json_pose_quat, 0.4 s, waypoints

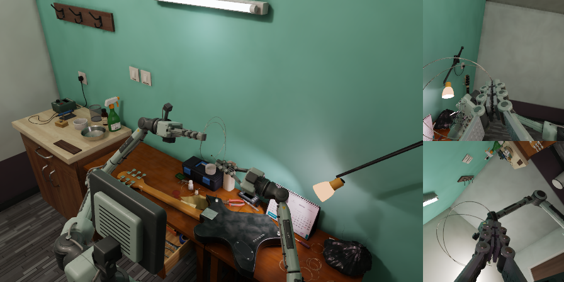R 572 4 1151, -7 99 13, -84 1 -55, 0. L 505 44 1284, 5 -99 13, -93 0 38, 0. Camera -167 -493 1788, 69 51 -52, 60 -80 3
{"right": {"position": [0.572, 0.004, 1.151], "rotation": [0.649, -0.592, 0.292, 0.379], "gripper": 0.000}, "left": {"position": [0.505, 0.044, 1.284], "rotation": [0.613, 0.558, -0.352, 0.435], "gripper": 0.000}}

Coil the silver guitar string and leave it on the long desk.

{"right": {"position": [0.570, 0.005, 1.160], "rotation": [0.537, -0.518, 0.471, 0.470]}}
